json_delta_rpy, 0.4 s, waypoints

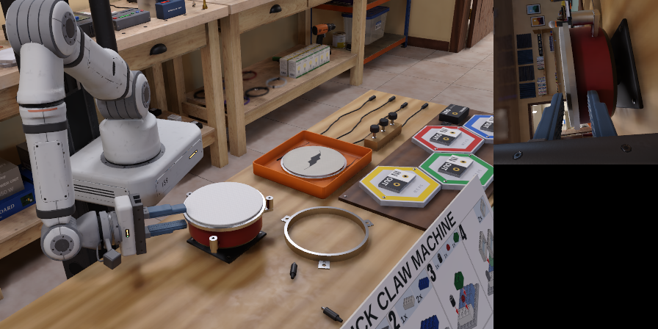R 344 -265 82, 74 67 -8, -6 -5 -100, 26. Base. Camera 823 -1017 673, -35 80 -48, 93 37 -5

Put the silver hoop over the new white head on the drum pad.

{"arm": {"position": {"x": -12.7, "y": -9.3, "z": 42.3}, "rotation": {"roll": -0.8, "pitch": 0.7, "yaw": 1.5}, "grip": 0.26}}
